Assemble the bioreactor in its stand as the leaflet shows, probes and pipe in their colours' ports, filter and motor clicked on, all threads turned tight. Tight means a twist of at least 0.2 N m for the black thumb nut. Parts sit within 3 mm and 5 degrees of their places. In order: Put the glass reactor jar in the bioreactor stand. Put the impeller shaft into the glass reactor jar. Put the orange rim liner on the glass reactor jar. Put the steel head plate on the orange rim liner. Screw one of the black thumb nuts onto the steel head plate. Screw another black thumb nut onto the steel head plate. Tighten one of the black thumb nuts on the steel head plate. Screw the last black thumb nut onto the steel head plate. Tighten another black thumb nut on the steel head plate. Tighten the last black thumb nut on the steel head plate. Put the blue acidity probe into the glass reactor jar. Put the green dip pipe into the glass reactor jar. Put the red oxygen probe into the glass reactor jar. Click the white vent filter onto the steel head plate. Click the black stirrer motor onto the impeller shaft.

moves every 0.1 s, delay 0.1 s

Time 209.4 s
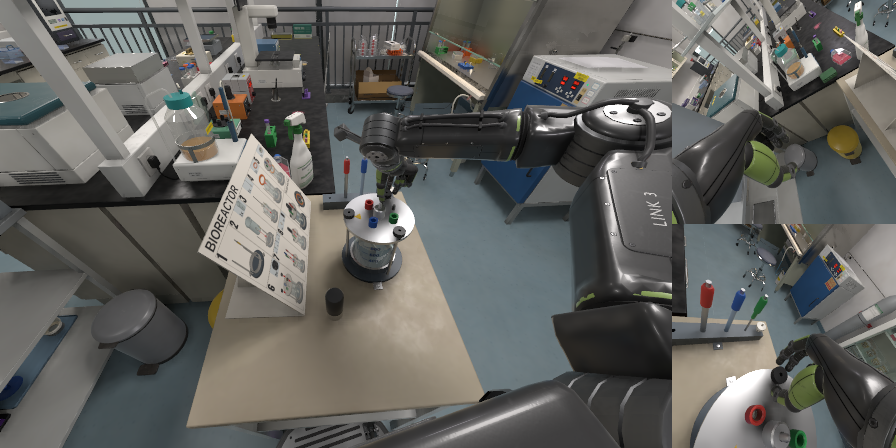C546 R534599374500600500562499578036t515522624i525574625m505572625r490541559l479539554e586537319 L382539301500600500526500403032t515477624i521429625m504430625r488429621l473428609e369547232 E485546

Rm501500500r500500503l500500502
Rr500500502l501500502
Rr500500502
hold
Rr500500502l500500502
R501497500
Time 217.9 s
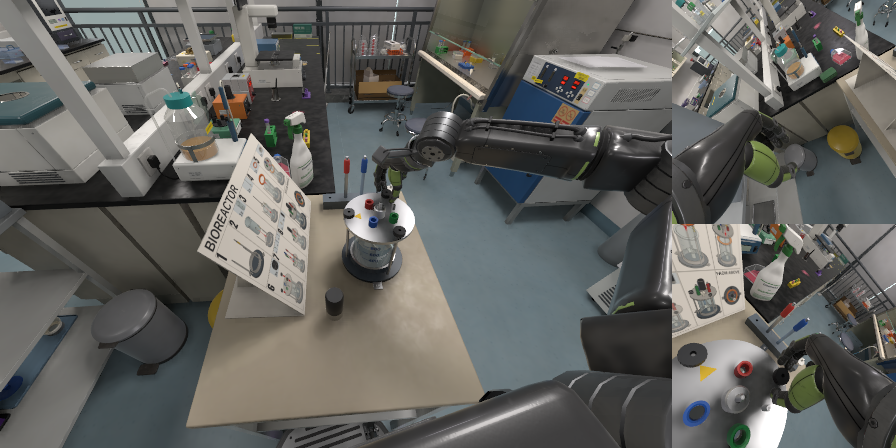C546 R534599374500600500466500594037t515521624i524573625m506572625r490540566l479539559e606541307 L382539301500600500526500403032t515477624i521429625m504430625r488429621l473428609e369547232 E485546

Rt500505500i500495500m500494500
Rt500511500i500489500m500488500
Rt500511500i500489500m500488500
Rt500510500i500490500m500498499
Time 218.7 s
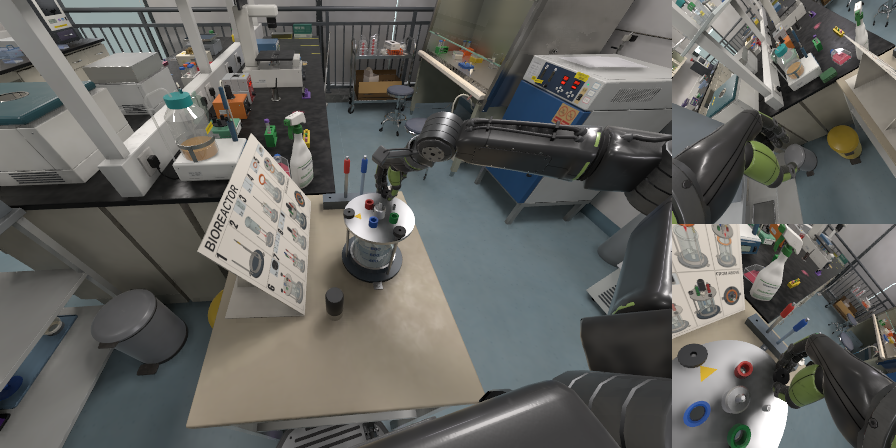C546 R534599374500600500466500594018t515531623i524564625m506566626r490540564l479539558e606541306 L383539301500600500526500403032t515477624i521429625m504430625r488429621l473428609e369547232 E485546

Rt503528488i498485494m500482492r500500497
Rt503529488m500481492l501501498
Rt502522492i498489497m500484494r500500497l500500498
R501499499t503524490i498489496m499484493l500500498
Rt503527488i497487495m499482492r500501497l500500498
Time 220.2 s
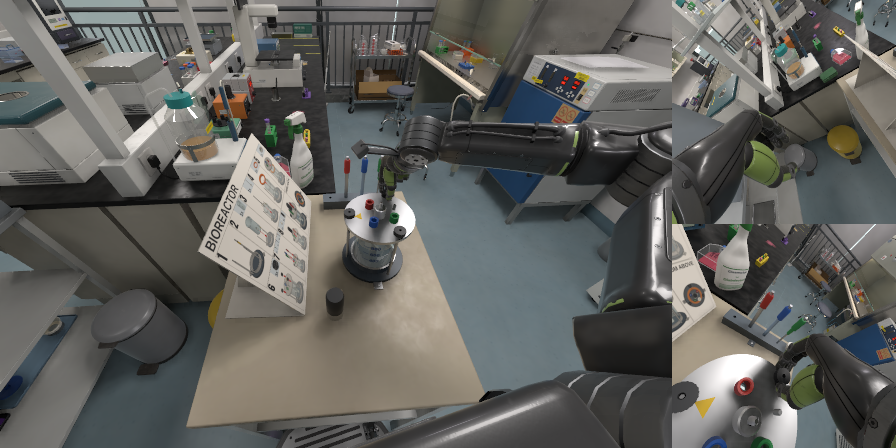C546 R534599374500600501507499600017t509532623i524562624m507566626r490543556l478542551e600539311 L383539301500600500526500403032t515477624i521429625m504430625r488429621l473428609e370547231 E485546

hold
Rt513531486
hold
Rt514531486
hold
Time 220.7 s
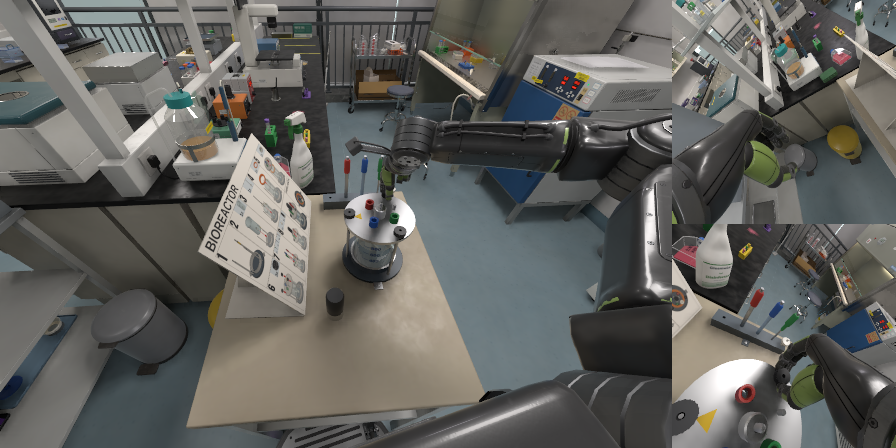C546 R534599374500600501514499599017t509532623i524562624m508566626r490543556l478542551e599539312 L383539301500600500526500403032t515477624i521429625m504430625r488429621l473428609e369547231 E485546

R503499498500503499500t515531486m497479490
R503499498500515499500
R503498499499526500500
R502498499500520500500t516531485i496484494m502483492
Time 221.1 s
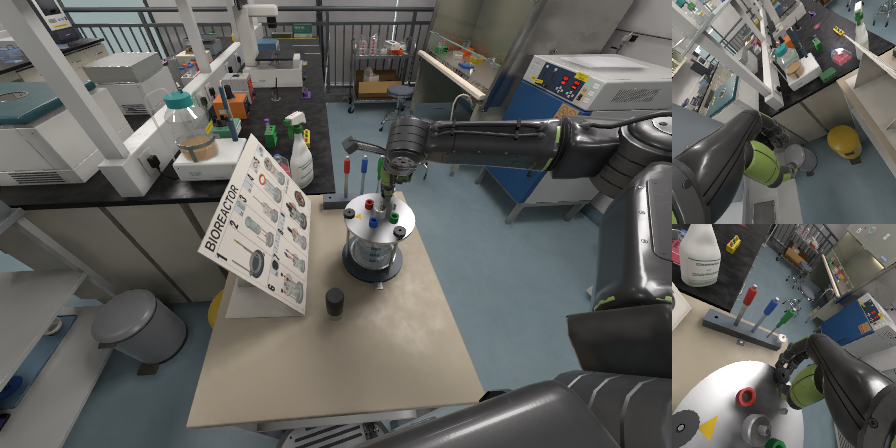C546 R534599373501600500533500594014t510533623i525564624m503560623r490543556l478542551e595538314 L383539301500600500526500403032t515477624i521429625m504430625r488429621l473428609e369547231 E485546

R499498499500508500500i496481493m502489495
Rm501492497
hold
Rt511530486i497478492m500494497
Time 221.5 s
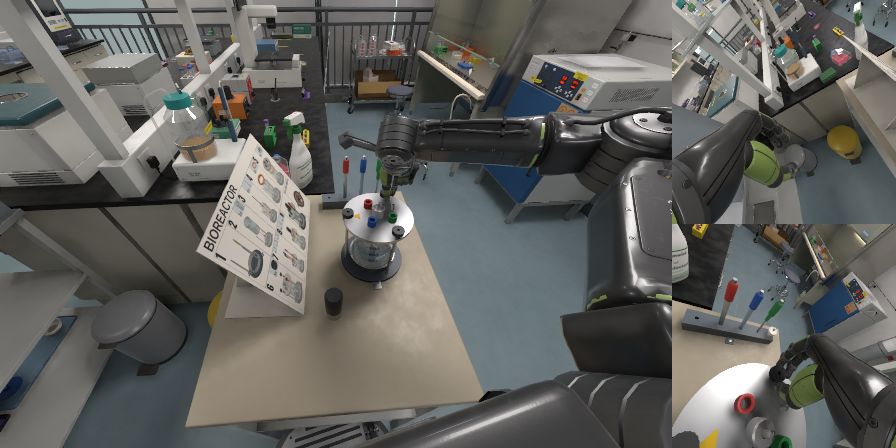C546 R534600373501600500540500592012t514534622i523566625m505556623r490543556l478542551e592538316 L382539301500600500526500403032t515477624i521429625m504430625r488429621l473428609e369547232 E485546

hold
Rt509523491i498483494m501497498
Rt503508498i500494499m500499500
Rt500499500i500501500m500501500
Rt500497500i500503500m499503500
Rt501496500i500505500m500505500
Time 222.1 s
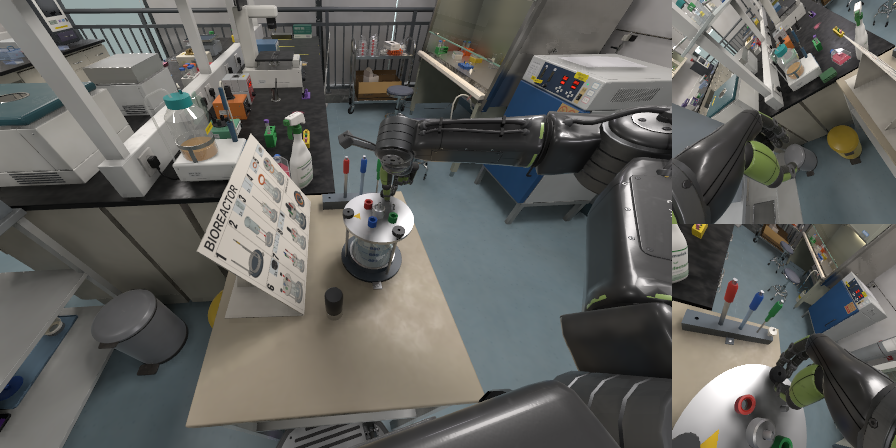C546 R534600374501600500540500592017t512531623i523568625m505558623r490543556l478542551e592538316 L382539301500600500526500403032t515477624i521429625m504430625r488429621l473428609e369547232 E485546

R497498500t503490501i500509500m500514502r500498503l500498504
Rt503490501i500506500m501515502r500499503l500499503
Rt502493501i501500500m502514502r500498507l501498506
Rt501498501i500497500m502504501r500500504
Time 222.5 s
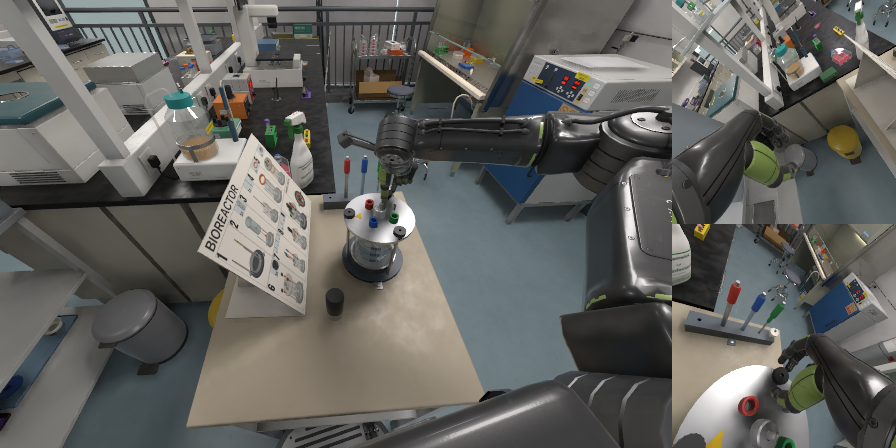C546 R534599374501600500540500592039t515521624i524575625m505574625r490541560l478540555e593538315 L383539301500600500526500403032t515477624i521429625m504430625r488429621l473428609e369547232 E485546

Rm501499500r500500502l500500503
Rt500501500m500497500r500500502l500500502
Rm500498500
Rr500500502
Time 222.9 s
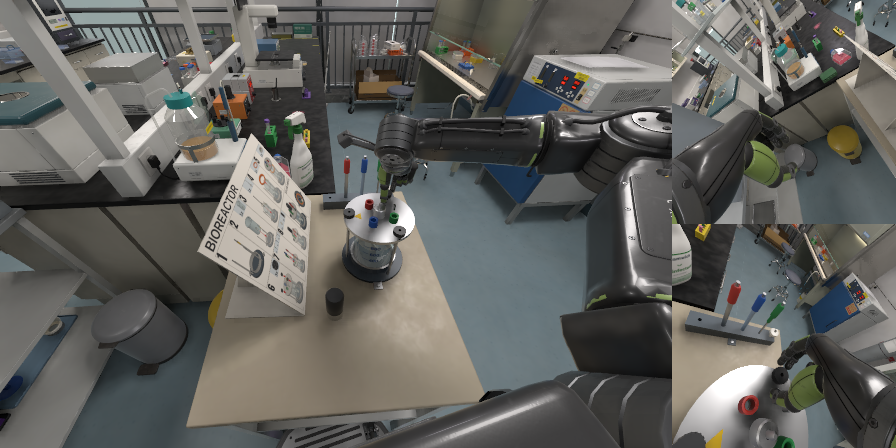C546 R534599374501600500539500592036t515521624i523572625m506573625r490541564l478539559e592538316 L382539301500600500526500403032t515477624i521429625m504430625r488429621l473428609e369547232 E485546

R501498499r500500502l501500501
R501491499
R501485499r500499501
R501489499r500499501
R501496499500497501500
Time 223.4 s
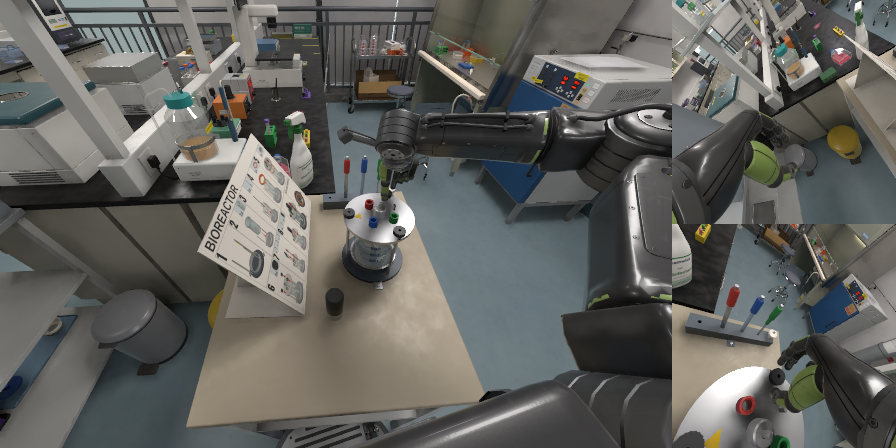C546 R534595374501600500539500592036t515521624i523572625m507573625r490541566l479539559e593537315 L382539301500600500526500403032t515477624i521429625m504430625r488429621l473428609e369547232 E485546

R500499499500479501500e515502491
R500500499500460500500
R501499498500452500500
R502500498500454501500e525509482
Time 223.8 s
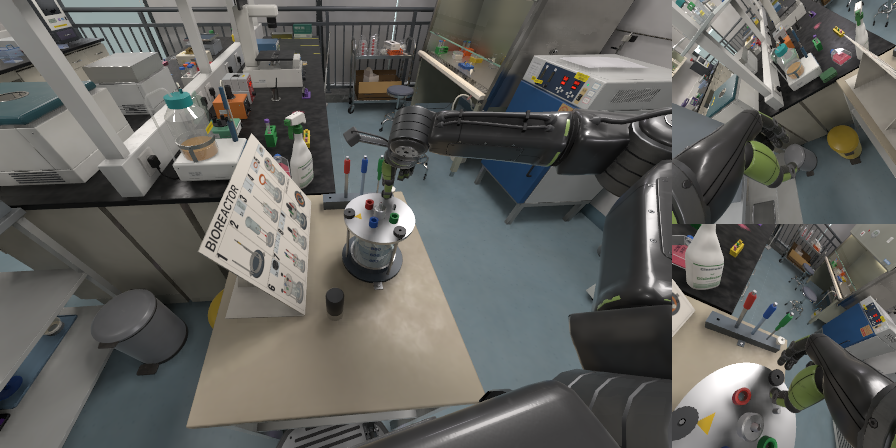C546 R534595374501600500502500600036t515521624i523572625m507573625r490540566l479539559e602539309 L383539301500600500526500403032t515477624i521429625m504430625r488429621l473428609e369547232 E485546

R501506499500470501500
R500512500500488500500
R499510499500497500500
R500504499
